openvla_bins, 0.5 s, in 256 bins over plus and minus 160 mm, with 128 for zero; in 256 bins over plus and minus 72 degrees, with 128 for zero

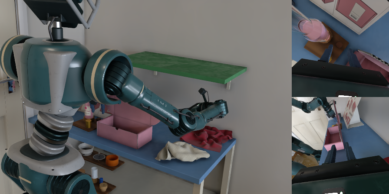R 156 73 1525, -81 11 58, 54 -25 80, 28. L -261 74 1772, 3 79 62, 97 11 -20, 47. Base. Camera 726, 5 -95 -31

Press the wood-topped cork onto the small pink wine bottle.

128 128 128 128 128 128 66 126 159 145 128 127 128 110 128 128 128
